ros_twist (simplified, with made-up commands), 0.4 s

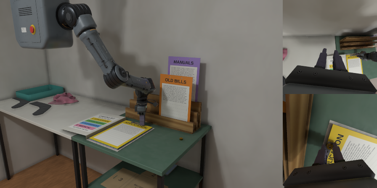R 395 -345 31, 0 0 -100, -86 -51 0, 23. L 451 87 426, 46 -18 -87, -20 -98 10, 24. Base. Camera -675 -1194 595, 75 60 -26, 62 -78 -1

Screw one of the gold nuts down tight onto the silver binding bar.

right_twist: {linear: {x: 0.000, y: -0.001, z: 0.000}, angular: {x: 0.00, y: 0.00, z: 0.00}}
right_gripper: {position: 0.010}
left_twist: {linear: {x: 0.000, y: 0.000, z: 0.000}, angular: {x: 0.00, y: 0.00, z: 0.00}}
left_gripper: {position: 0.024}
cmd_vel: {linear: {x: 0.000, y: 0.000}, angular: {z: 0.000}}
